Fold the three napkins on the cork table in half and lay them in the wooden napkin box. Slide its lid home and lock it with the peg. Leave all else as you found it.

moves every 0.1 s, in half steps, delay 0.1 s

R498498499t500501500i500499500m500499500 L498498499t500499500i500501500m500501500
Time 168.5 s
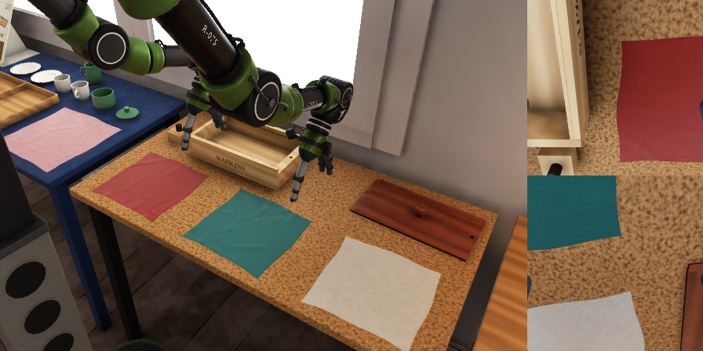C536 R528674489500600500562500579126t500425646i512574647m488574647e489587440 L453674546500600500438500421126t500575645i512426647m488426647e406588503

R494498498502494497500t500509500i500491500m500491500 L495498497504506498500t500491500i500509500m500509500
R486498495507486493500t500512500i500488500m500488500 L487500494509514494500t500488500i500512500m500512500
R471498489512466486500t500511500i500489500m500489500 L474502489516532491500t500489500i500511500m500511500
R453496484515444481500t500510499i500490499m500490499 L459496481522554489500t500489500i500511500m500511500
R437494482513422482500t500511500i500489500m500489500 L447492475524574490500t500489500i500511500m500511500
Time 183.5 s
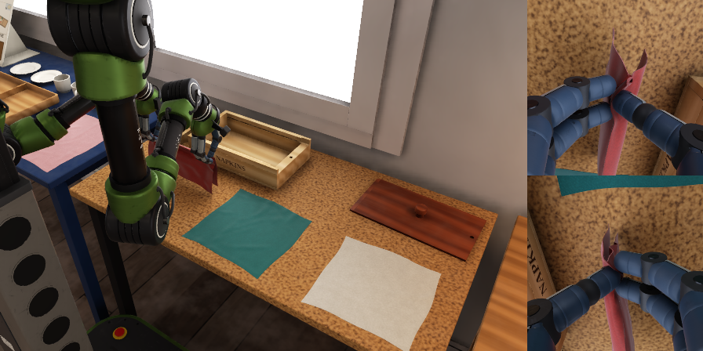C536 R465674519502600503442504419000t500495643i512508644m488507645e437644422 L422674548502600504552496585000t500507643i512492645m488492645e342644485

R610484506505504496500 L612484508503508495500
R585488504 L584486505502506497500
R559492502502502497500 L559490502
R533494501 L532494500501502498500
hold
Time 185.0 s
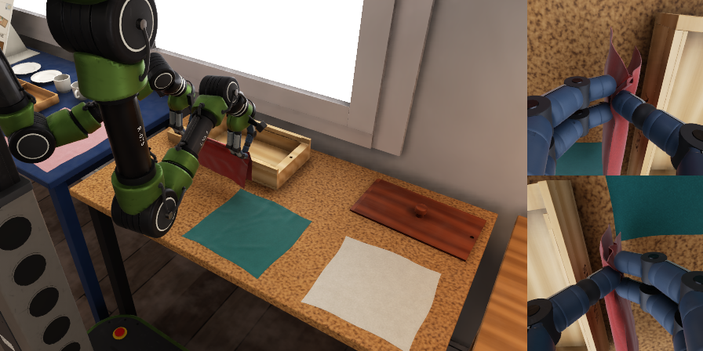C536 R483672521504600506441507420000t500495643i512508644m488507645e438644428 L441672549504600506555493583000t500507643i512492645m488492645e356643493

hold
hold
R506498509504500498500 L506498512504500498500
R516498523506500495500 L516496526506500495500
R532500549513500492500 L532500549513500492500
R545508568518500488500 L542506569517500490500
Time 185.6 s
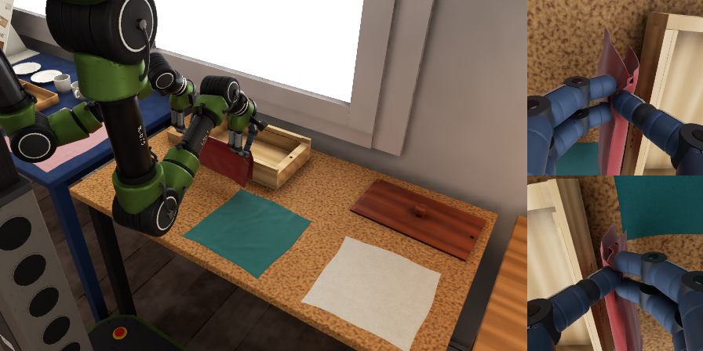C536 R486672525506599509441511420000t500495643i512508644m488507645e439644430 L443672553506599509555489583000t500507643i512492645m488492645e357643494

R553520578519500487500 L550522579519500487500
R553534581520500485500 L553534581520500485500
R551546577520500485500 L550546579520500485500
R549554573522500486500 L548552575522500486500
R545556568521500488500 L544556570519500487500
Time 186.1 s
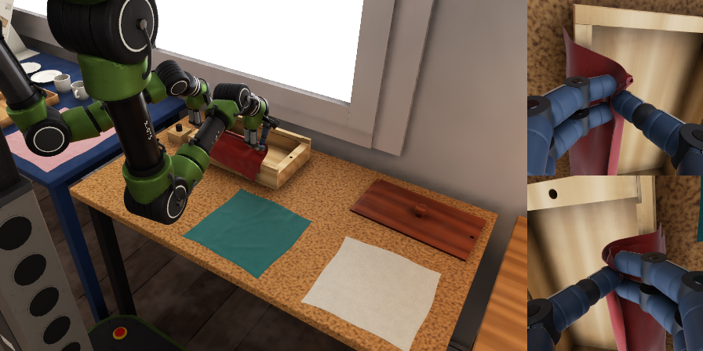C536 R498679542515596523443527423000t500495643i512508644m488507645e443643438 L455680571515596523553473580000t500507643i512492645m488492645e364641499

R543558564518500488500 L543558564518500488500
R539556559516500491500 L538558561515500489500
R537556555513500492500 L536556557514500490500
R533552550510500492500 L532552552510500492500
R530548548509500494500 L529548545509500494500
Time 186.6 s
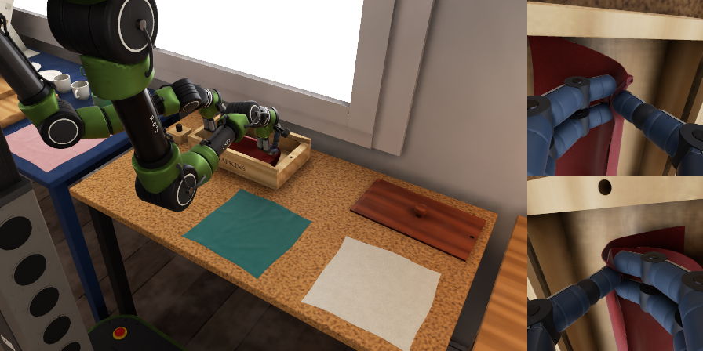C536 R507692556521592532445539426000t500495643i512508644m488507645e447641446 L464692584521592533551461577000t500507643i512492645m488492645e371639504

R527542541 L527542541
R522536535504500498500 L522536535
R516524526 L516524526
R510516517 L510516517
Rt500499500i500500501m500499499 Lt500499499i500501499m500501499
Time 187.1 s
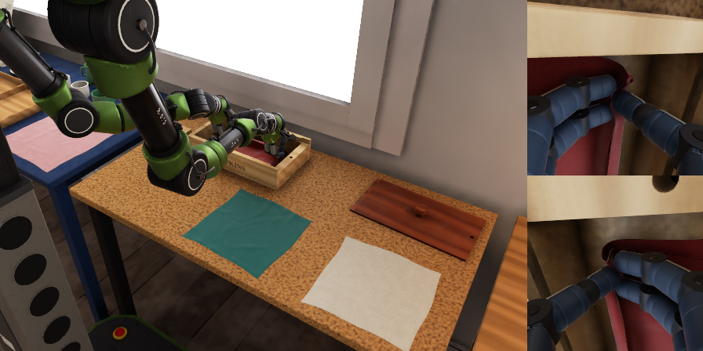C536 R511699563523591535446542427000t500495643i512508644m488507645e451638454 L469699591523591535550458576000t500506643i512492645m488492645e377636509

R502502501t500493502i500504501m500505500 L500502503t500506502i500496501m500496501
Rt500488503i500507502m500508501 Lt500510502i500493501m500492501
Ri500507502m500509502 Lt500510502i500492501
Ri500505501m500506501 Li500495501m500494501
hold
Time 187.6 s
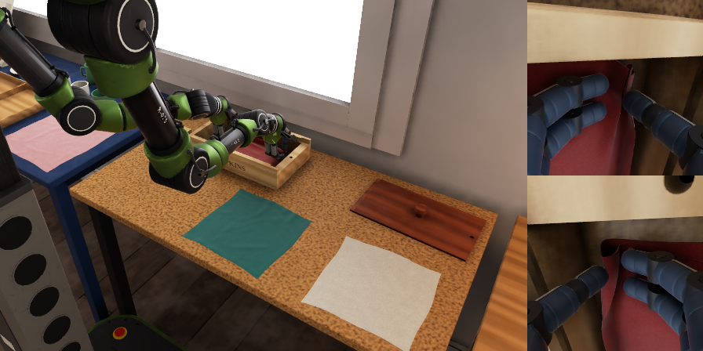C536 R512700563523591535446542427014t500484645i512515647m488515647e452638455 L469700592523591535550458576015t500516645i512485646m488485646e379635511

Rm500501500
hold
hold
R498498499
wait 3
R496484495t500499500i500501500m500501500 L497484493497500500500t500501500i500499500m500499500
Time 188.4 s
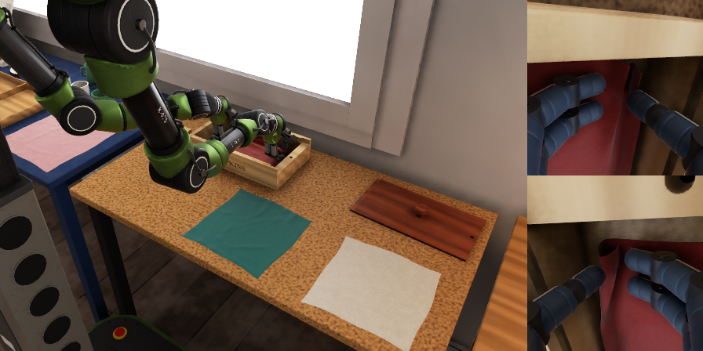C536 R512700564523591535446542427015t500483645i512516647m488516646e452638455 L469700592523591535550458576017t500517645i512484647m488484646e379635511

R492468490496500502500t500496500i500504500m500504500 L494468488496500502500t500504500i500496500m500496500
R487442481491500506500t500496500 L487442481492500504500
R480422469487500508500t500496500i500504500 L479422468487500508500t500504500i500496500m500496500
R472416453485500511500t500494500i500506500m500505500 L470416452485500511500t500505500i500494500m500495500
R462424436483500510500t500496500i500504500m500504500 L463424435483500510500
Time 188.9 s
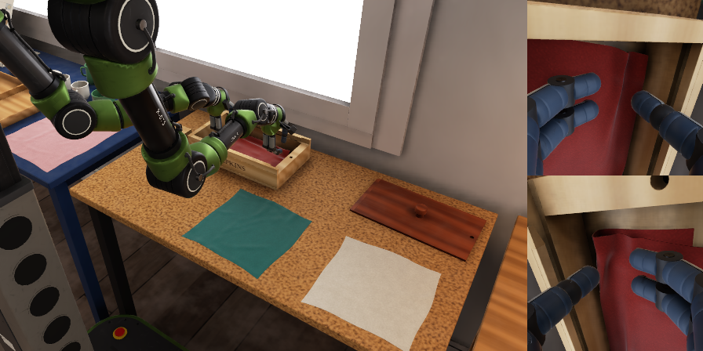C536 R509688559519594529444535425025t500478646i512520647m488520646e450639451 L466688587519594529551465578026t500522645i512480647m488479646e375637508

R451444417483500510500t500492500i500508500m500508500 L452444415483500510500t500508500i500492500m500492500
R442462401483502510500t500497500i500504500m500504500 L444462399483500510500t500504500i500496500m500496500
R438476390485502511500t500491500i500510500m500510500 L437476388485500511500t500509500i500491500m500490500
R435484384486502510500t500497500i500504500m500504500 L435484384485498511500t500503500i500496500m500496500
R433492382486502510500t500491500i500509500m500509500 L433492382486498510500t500508500i500491500m500491500
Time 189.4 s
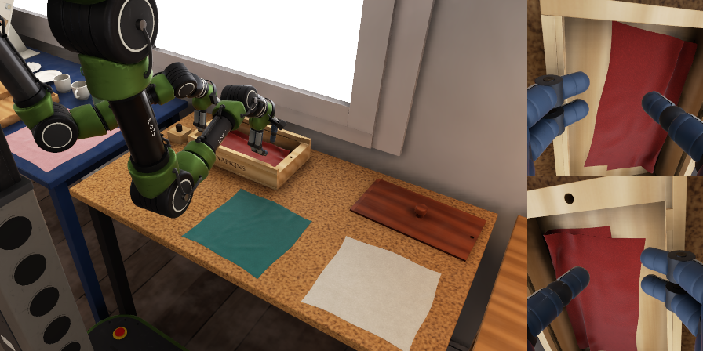C536 R497680538512597518441522422044t500469646i512530647m488530647e443643437 L454679566512598518554478581045t500532645i512470647m488470647e364641498

R433498382486502510500t500497500i500503500m500503500 L432498381486498510500t500503500i500496500m500497500
R435504384485502511500t500494500i500506500m500506500 L432506381486498510500t500506500i500494500m500494500
R435510384485500511500 L433510382485498511500
R437514385486500510500 L433514382485498511500m500497500
R437518388486502510500 L435518384486498510500
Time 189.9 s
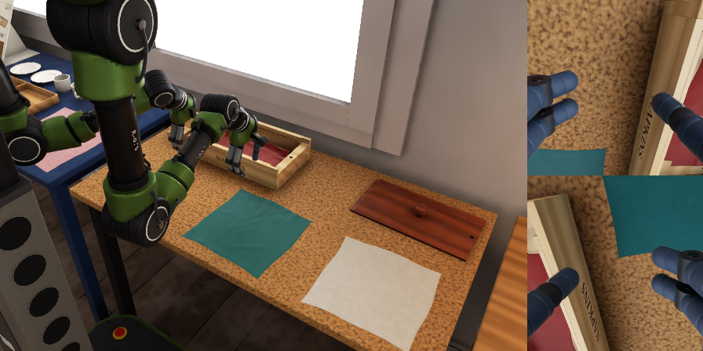C536 R483681513505599509439510421056t500463646i512536647m488536647e434643417 L440680541505599509554490584057t500538645i512464647m488464647e349644489

R441518395487502508500 L439518392487498508500
R449516408488502506500 L446516406487498508500
R462510432491500506500 L459512430
R475508456492500504500 L472508453492500504500
R487504476 L486504475
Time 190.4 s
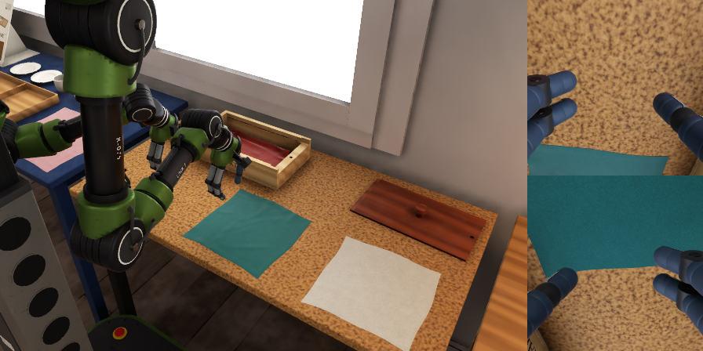C536 R473684495500600501438501421057t500462646i512537647m488537647e427640402 L429683522501600501553499585058t500538645i512463647m488463647e337643486

hold
hold
L498500499
hold
L498500499
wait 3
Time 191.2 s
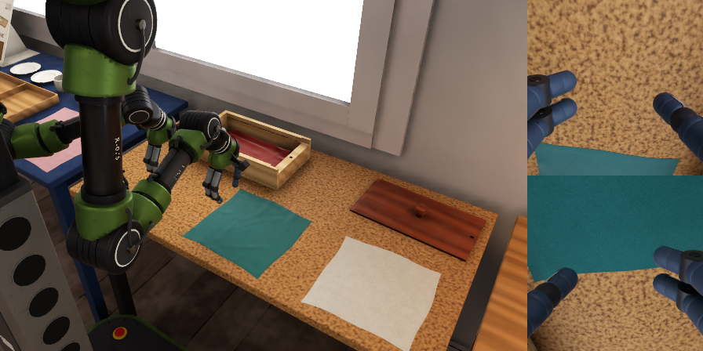C536 R472684494500600500438500421057t500462646i512537647m488537647e427640402 L429684521500600500553500585058t500538645i512463647m488463647e337643486

L498502499
hold
hold
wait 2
B500496500
B500490500
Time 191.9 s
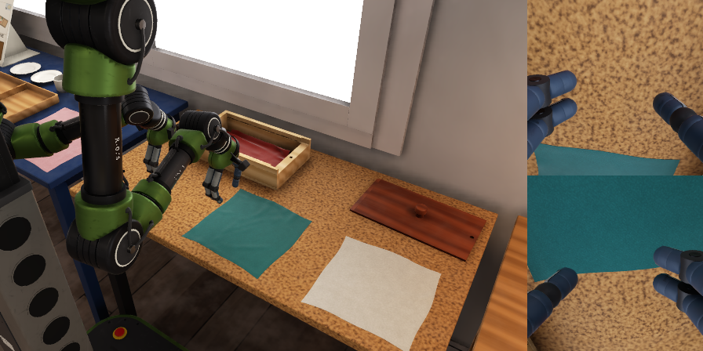C536 R472684494500600500438500421057t500462646i512537647m488537647e427640402 L429684521500600500553500585058t500538645i512463647m488463647e337643486

L502498497 B500482500
B500475500
B500468500
B500461500
B499455499
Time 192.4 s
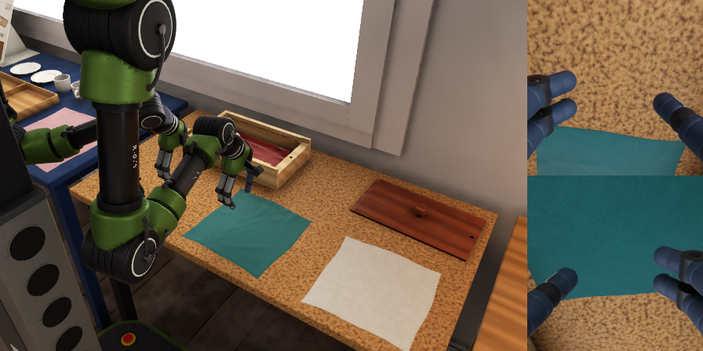C536 R485684485500600500438500421057t500462646i512537647m488537647e439640393 L441684512500600500553500585058t500538645i512463647m488463647e349643477

B499450499
B500446500
B500441500
B499438500
B499435500
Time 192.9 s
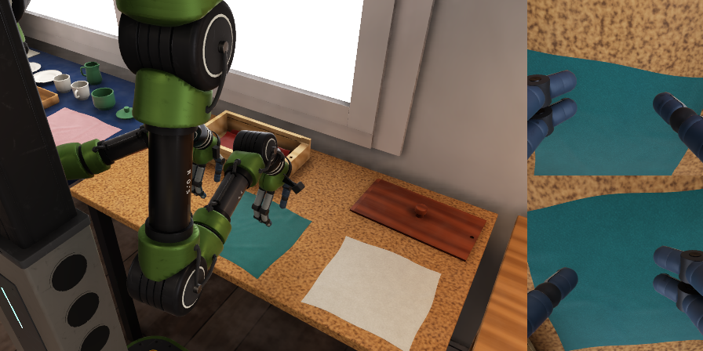C536 R507684470500600500438500421057t500462646i512537647m488537647e459640380 L463684497500600500554500584058t500538645i512463647m488463647e369643464

B500433500
B500431499
B499431499
B499432500
B499433500
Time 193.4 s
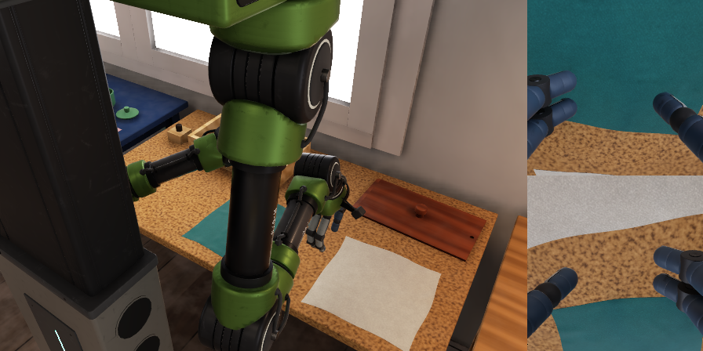C536 R541684446500600500438500421057t500462646i512537647m488537647e495640355 L497684474500600500554500584058t500538645i512463647m488463647e405643439

B500435499
B500438499
B500442500
B499447500
B499452500
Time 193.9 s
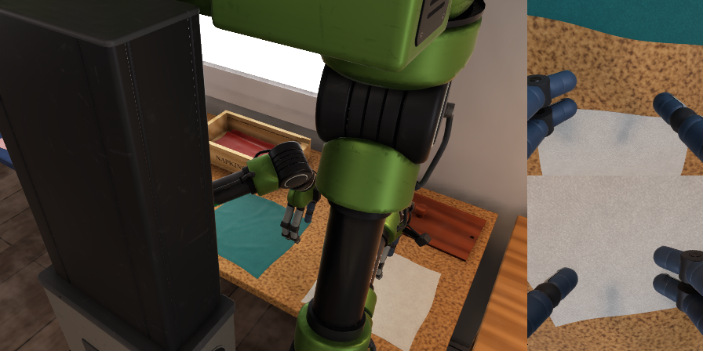C536 R568684427500600500438500421057t500462646i512537647m488537647e521640336 L524684455500600500554500584058t500538645i512463647m488463647e432643420

B500457500
B500462500
B500469500
B500476500
B500484500
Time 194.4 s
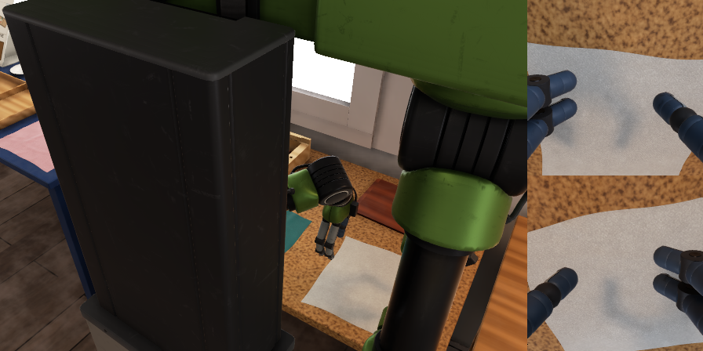C536 R584684416500600500438500421057t500462646i512537647m488537647e537640325 L540684444500600500554500584058t500538645i512463647m488463647e447643409

B499491500
hold
hold
hold
hold
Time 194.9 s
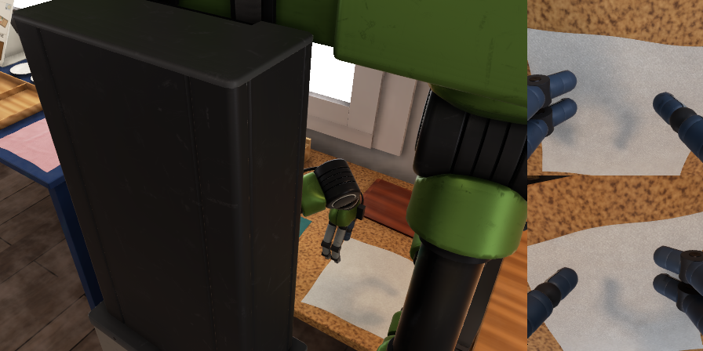C536 R585684415500600500438500421057t500462646i512537647m488537647e539640324 L541684443500600500554500584058t500538645i512463647m488463647e449643408

hold
R500510500 L500510500
R499524502 L497522500
R497546505 L495546504500498500500
R497568508500498500500 L495566507
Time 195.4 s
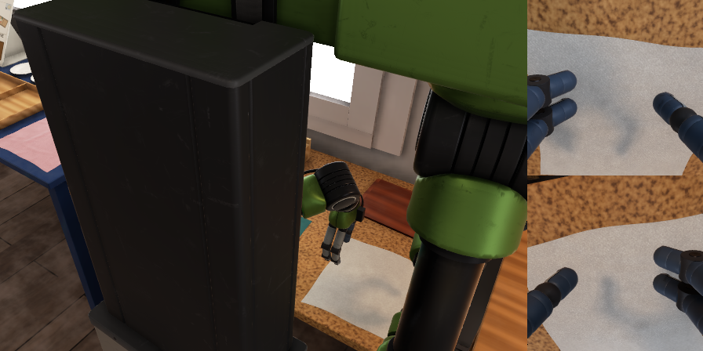C536 R585688416500600500438500421057t500462646i512537647m488537647e539640324 L541688443500600500554500584058t500538645i512463647m488463647e449643408

R497578508 L495578507
R499580509 L497578505
R498568506 L498566503501498498500
R498554503 L498554503
R497536500 L497536500
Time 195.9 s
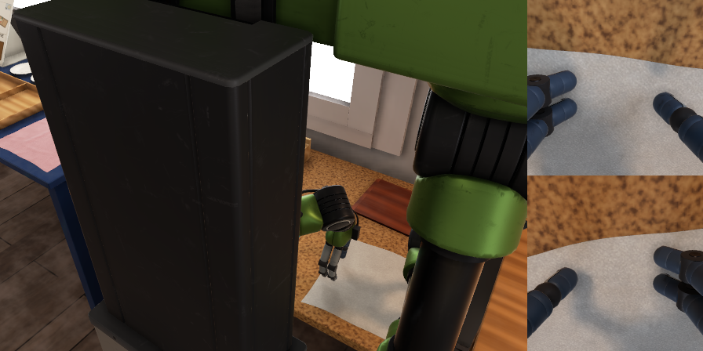C536 R585703418500600499439499421057t500462646i512537647m488537647e540640325 L541703444500600500552500585058t500538645i512463647m488463647e448643408

R498522499 L498522499
hold
Rt500499500
hold
hold
hold
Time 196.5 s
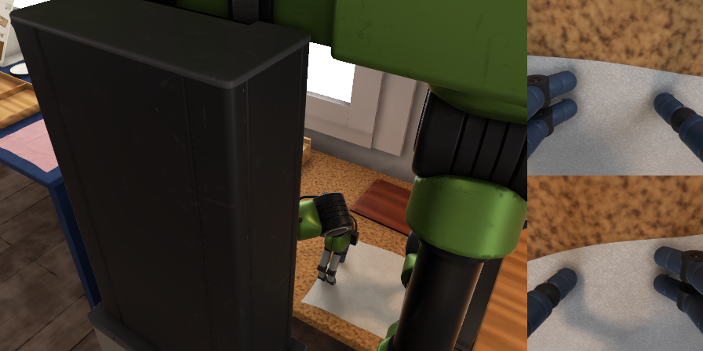C536 R584705418500600500439500421057t500462645i512537646m488537646e540640325 L541705444500600500553500585058t500538645i512463646m488464646e448643408

R498506499t500504500i500496500m500496500 Lt500496500i500504500m500504500
Rt500512500i500488500m500488500 Lt500488500i500512500m500512500
hold
Rt500512500i500488500m500488500 Lt500488500i500512500m500512500
Rt500512500i500488500m500488500 Lt500488500i500512500m500512500
Rt500512500i500488500m500488500 L497506500t500488500i500512500m500512500
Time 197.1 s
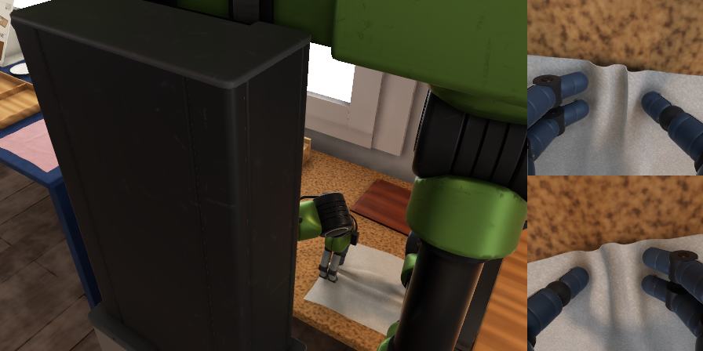C536 R584705418500600500439500421035t500474646i512526647m488525647e540640325 L541705444501600500552499585035t500526646i512474646m488475647e448643408

Ri500488500m500488500 Lt500488500i500512500m500512500
Rt500502500i500498500m500499500 Lt500498500i500501500m500501500
Rt500506498i500497499m500496499 Lt500494498i500504499m500504499
Rt500510497i500494498m500494498 Lt500490497i500507498m500507498
Rt500512496i500493498m500492498 Lt500489496i500508498m500508498
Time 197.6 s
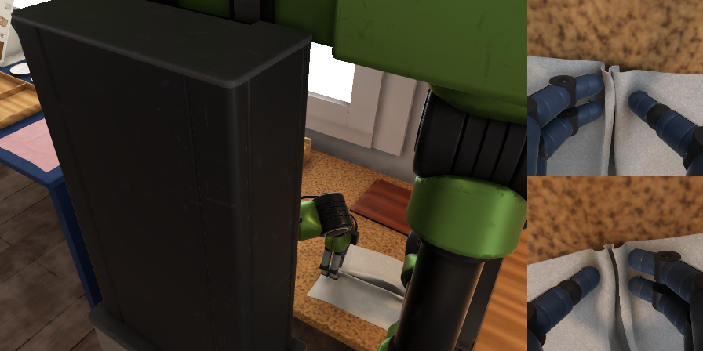C536 R584705418500600500439500421016t500483645i512517646m488516646e540640325 L541705444501600500552499585015t500516644i512484646m488485646e448643407

hold
Ri500496499m500495499 Lt500495499i500505499m500505499
Rt500503499i500497499m500496499
Rt500502500
Ri500498500 Lt500497499i500502500m500504499
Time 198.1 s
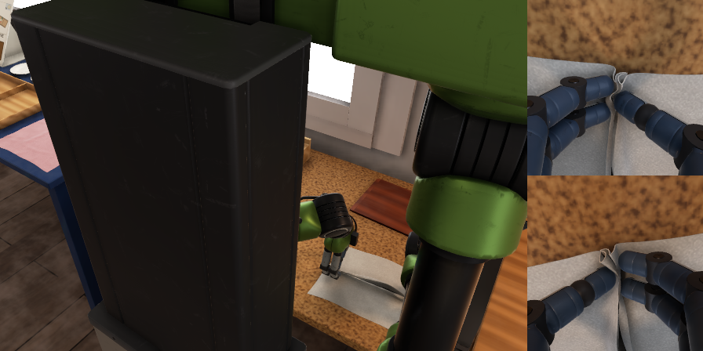C536 R584706418500600500439500421000t500493642i512510644m488509644e540640325 L541705444501600500552500585000t500508643i512491644m488490645e448643407

Ri500498500m500498500 Li500502500m500505499
Rt500501500m500497500 Lt500497499
Rt500502500i500498500 Li500502499
Li500502499
Ri500498500m500497500 Lt500496499
Rt500502500 Li500502500
Rm500496499 Lm500505499
R501500498t500503499i500497499 L498500499
R501496498m500496499 L498496499i500503499
R501494498 Lt500496498m500506498
R501492498t500503499 L498494499t500495498
R500486500m500496499 L498488499
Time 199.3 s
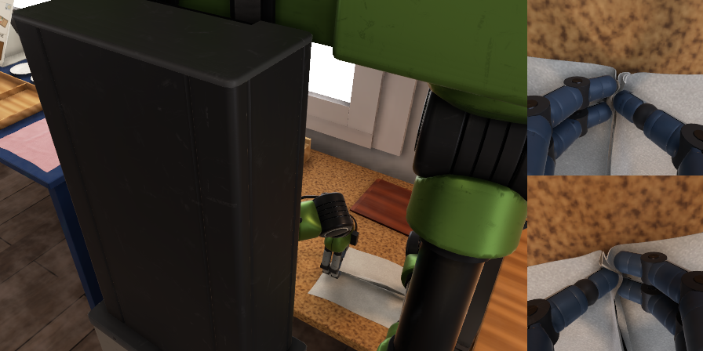C536 R584705418500600500439500421000t500494643i512508644m488508645e540640325 L541705444500600500552500585000t500507643i512492645m488491646e448643407

R500478500 L498478499
R498458499 L497458500
R498438499t500504499i500497500 L497438500
R498418499 L497418500
R498408503m500495498 L498408503
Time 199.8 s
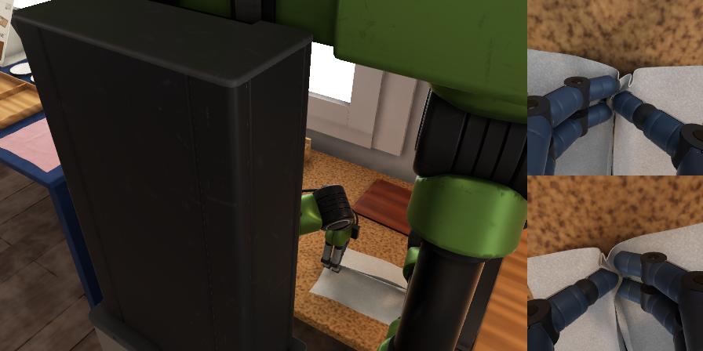C536 R584697418500600500439500421000t500494643i512508645m488508645e540640324 L541697444501600500552499585000t500507643i512492645m488491646e448643407

R492408514501498498500t500505498i500496499 L492408514
R485416529 L487416530
R476432549503498500500 L476432552503498500500
R469446566503498500500 L468446570503496500500
R458462585504496498500m500494498 L460462589504496498500i500503499
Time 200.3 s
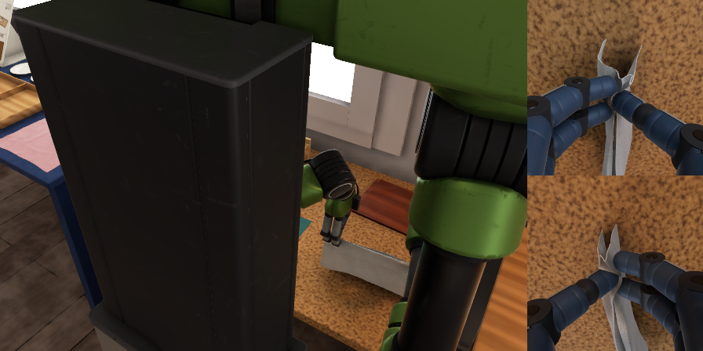C536 R582679423501600501440501420000t500494643i512507645m488508645e544642330 L538679450501600501552499586000t500507643i512492645m488491646e449643407

R451472598504494498500 L455472603504496498500
R447478607504494498500 L451478612507494497500
R446480609504494498500 L450480614507494497500
R449484601505496496500i500496498 L454484604507494497500
R456486587504496498500 L459486591
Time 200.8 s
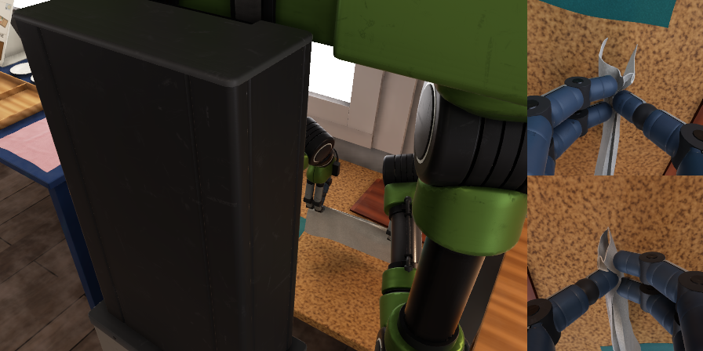C536 R572674445503600504443505418000t500494643i512507645m488507646e550644348 L529674473503600503548496587000t500507643i512493645m488491646e453643406

R467490565504498498500 L469488566504498498500
R477492543503498500500 L479490544504498498500
R487496522 L488496521
L494498508
hold
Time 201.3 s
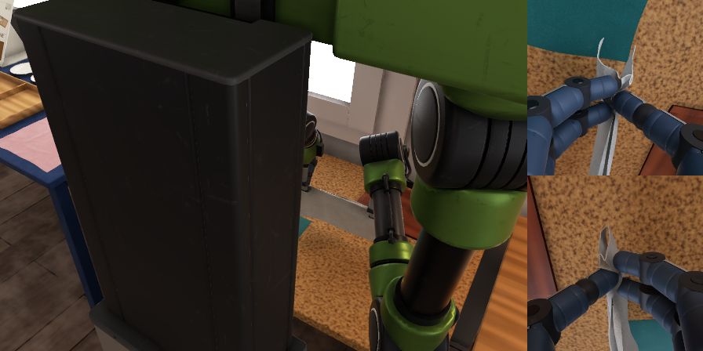C536 R566672457504600505444507417000t500494643i512507645m488507646e550643357 L524672485504600506547493588000t500507643i512493645m488491646e456644407

hold
hold
hold
hold
R501500496
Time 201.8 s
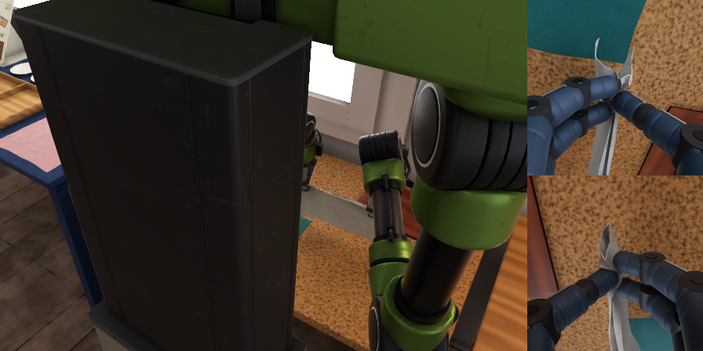C536 R566672457504600506444507417000t500494643i512507645m488507646e550643357 L523672486504600506547493588000t500507643i512493645m488491646e456644407

hold
hold
R501498498
L498498499
hold
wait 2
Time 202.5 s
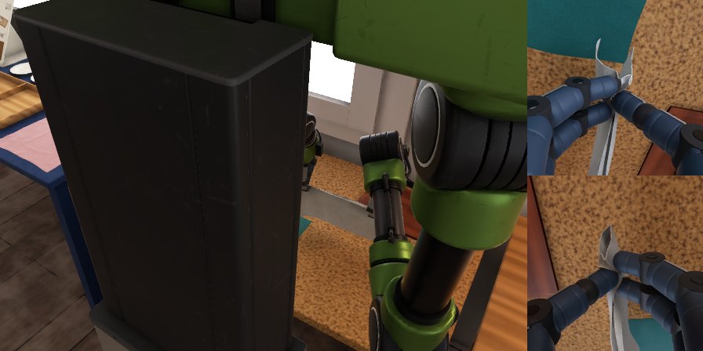C536 R566672457504600506444507417000t500494643i512507645m488507646e550643357 L523672486504600506547493588000t500507643i512493645m488491646e456644407

B500501500
B500505500
B501513500
B501523500
B502532501
B502540501
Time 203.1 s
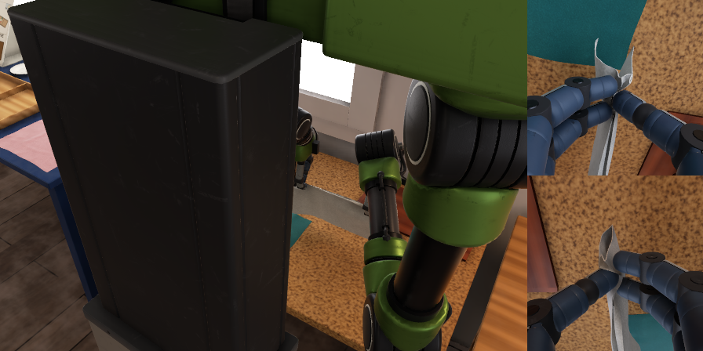C536 R561672461503600506444507417000t500494643i512507645m488507646e543643362 L519672489504600506547493588000t500507643i512493645m488491646e449644413

B503546501
B503552501
B503557501
B503562501
B504564501
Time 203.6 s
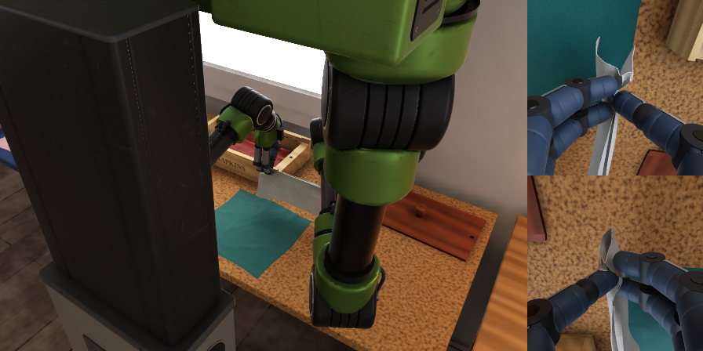C536 R538672478503600506445507417000t500494643i512507645m488507646e520643380 L496672507504600506546493588000t500507643i512493645m488491646e425644430

B504566501
B504566501
B503565501
B503562501
B503559501
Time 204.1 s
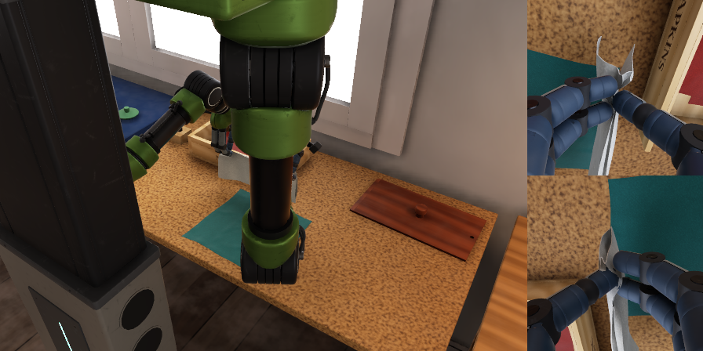C536 R509672500504600506445507417000t500494643i512507645m488507646e492643402 L466672529504600506546493588000t500507643i512493645m488491646e397644451

B503554501
B503548501
B503541501
B502534501
B501526501
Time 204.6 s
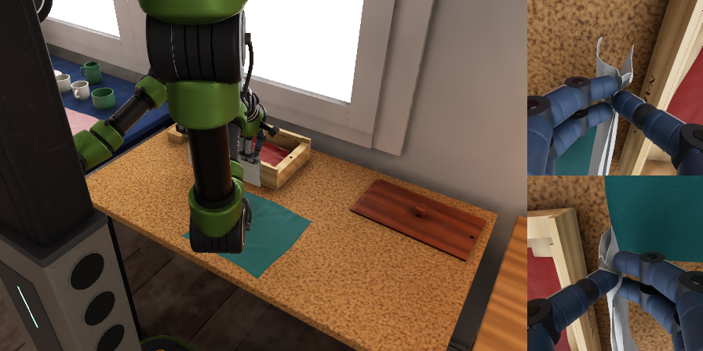C536 R488672517504600506445507417000t500494643i512507645m488507646e472643417 L445672545504600506546493589000t500507643i512493645m488491646e377644466

B501517500
B501507500
hold
hold
hold
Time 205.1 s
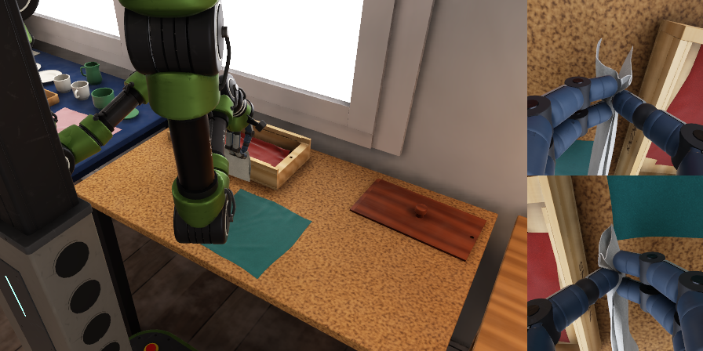C536 R483672520504600506445507417000t500494643i512507645m488507646e469643420 L440672548504600506546493589000t500507643i512493645m488491646e374644469

hold
hold
hold
hold
hold
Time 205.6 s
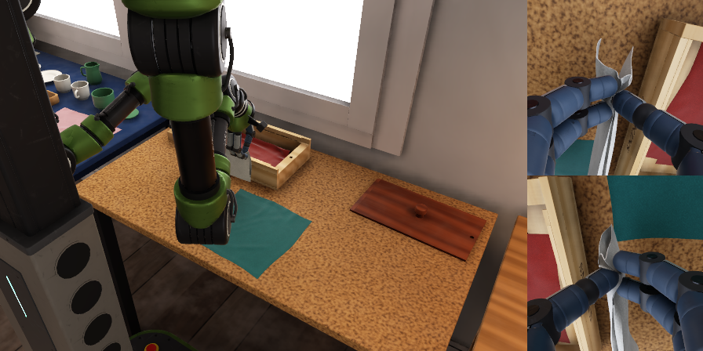C536 R483672520504600506445507417000t500494643i512507645m488507646e469643420 L440672548504600506546493589000t500507643i512493645m488491646e374644469

R509498509504500498500 L509498509503500500500
R516496523505500496500 L516496523505500496500
R528498547510500492500 L530500548510500492500
R541504568515502489500 L542504569515500489500
R550516579519502487500 L549518580519502487500
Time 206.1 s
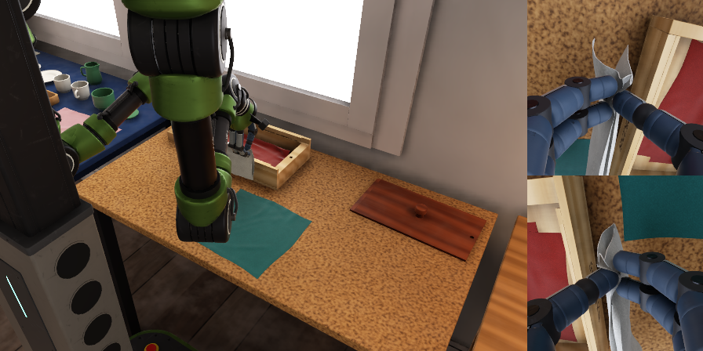C536 R486672525506599509446511417000t500494643i512507645m488507646e469643424 L444672554507599510545489588000t500507643i512493645m488491646e377644472

R551530580522502486500 L552528583522502486500
R551542577522500486500 L551542577522500486500
R548550570521500488500 L549550573521500488500
R545554568519500487500 L545556568518500488500
R543558564518500488500 L543558564518500488500
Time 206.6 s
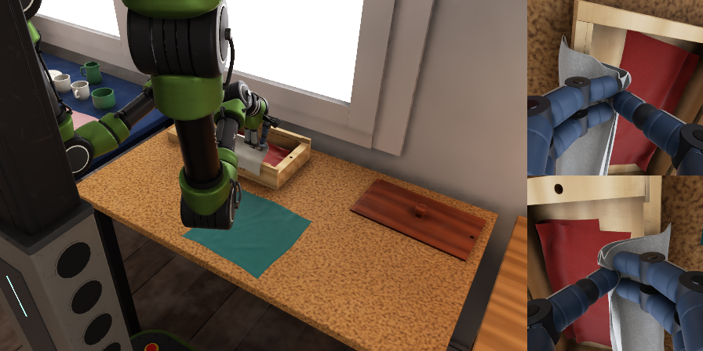C536 R498680543516596523447528420000t500494643i512507645m488507646e470641431 L455680571516596523544472585000t500507643i512493645m488491646e383643479

R541558560517500490500 L539558559517500490500
R538558554516500491500 L537556555514500490500
R533552550513498492500 L533552550513500492500
R529548545509498494500 L529548545510500492500
R527542538 L527542538
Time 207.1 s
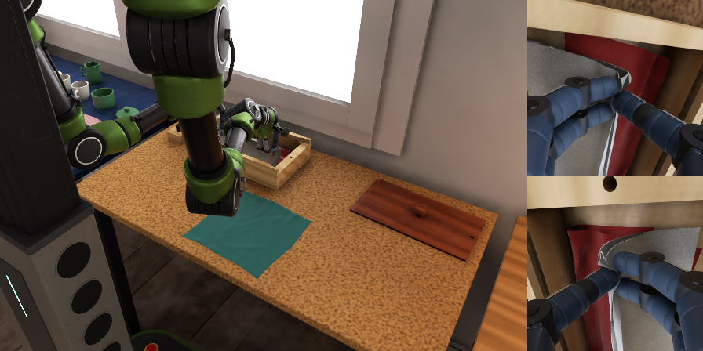C536 R506692556522592533449540423000t500494643i512507645m488507646e473639440 L464692584522592533542461582000t500507643i512493645m488491646e389642486

R523534533504500498500 L523536533
R517526524 L517524524
R511516515i500496499m500495498 L511516515503500500500
R507506507t500501499i500499500m500498499 L505506506t500499500i500499500m500503499
Rt500494501i500505501m500504500 L502502501t500505501i500495501m500497500
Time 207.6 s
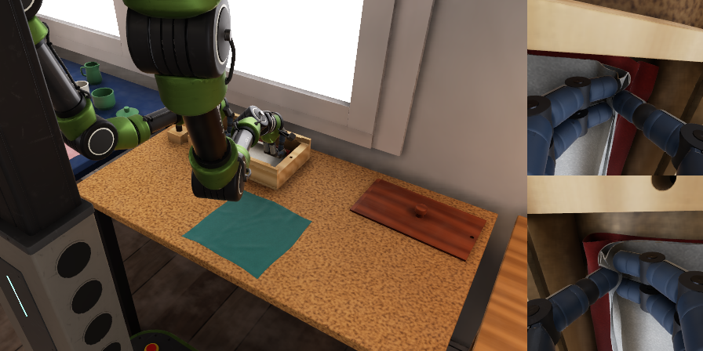C536 R510698562523591535450542424000t500494643i512507645m488507646e474637446 L468699591523591535541458581000t500507643i512493645m488491646e393640491

Rt500490502i500508501m500508501 Lt500510502i500492502m500493501
Rt500489502i500509501m500509501 Lt500510502i500492502m500493501
Rt500493501i500506501
Lt500503501
Rm500501500
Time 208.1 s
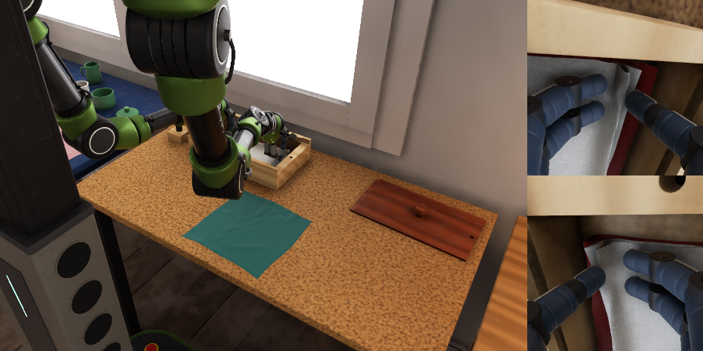C536 R511699563523591535450542424016t500483645i512516647m488516646e474636446 L468699591523591535541458581016t500517645i512484647m488484647e393640491

hold
Lt500499500
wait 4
L501496498
hold
hold
R496486495499500502500t500499500i500501500m500501500 L497486493497500500500t500501500i500499500m500499500
R494470488496500502500t500496500i500504500m500504500 L494470488496500502500t500504500i500496500m500496500
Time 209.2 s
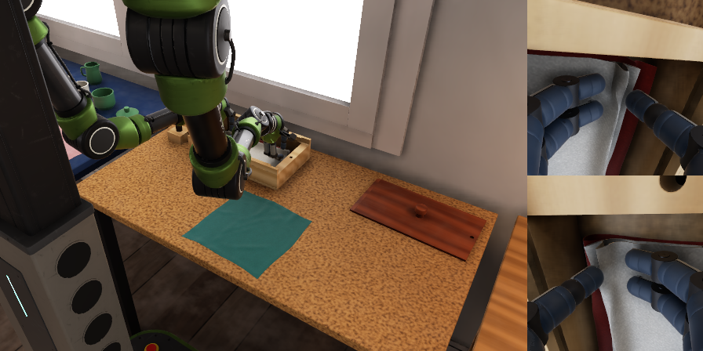C536 R511698562523591535450542424017t500482645i512516647m488516646e474637446 L468698591523591535541458581016t500517646i512484647m488484647e393640491

R488444479491502506500 L488442479491500506500
R484422467489502509500t500496500i500504500m500504500 L484422467487500508500
R482416449486502510500t500495500i500505500m500505500 L483416447485502511500t500505500i500495500m500495500
R485424431485502511500 L486426429485504511500t500504500i500496500m500496500
R491448405485504511500t500493500i500507500m500507500 L492446407485504511500t500508500i500492500m500492500
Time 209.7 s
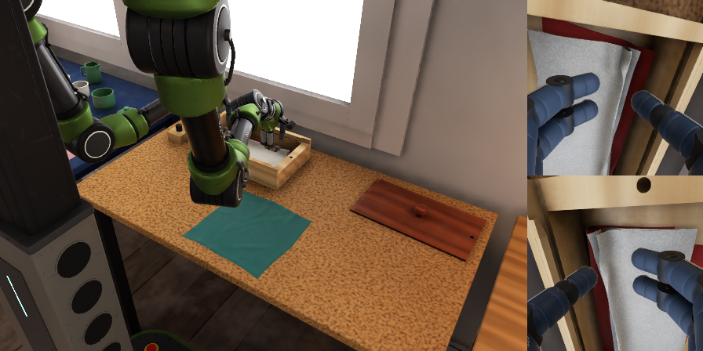C536 R508684554518595527447533422029t500476645i512522647m488522647e473639440 L465684583518594527544467584028t500523646i512478647m488478647e390641488

R496466387486506510500t500496500i500504500m500504500 L496466387486504510500t500503500i500497500m500497500
R498480374489506509500t500492500i500508500m500508500 L502480372486506510500t500508500i500491500m500492500
R500488368489508509500t500497500i500504500m500504500 L502488365489506509500t500503500i500497500m500497500
R502494365489508509500t500492500i500509500m500509500 L503492363489506509500t500509500i500491500m500491500
R502500365489510509500t500497500i500504500m500504500 L502500365489506509500t500503500i500497500m500497500
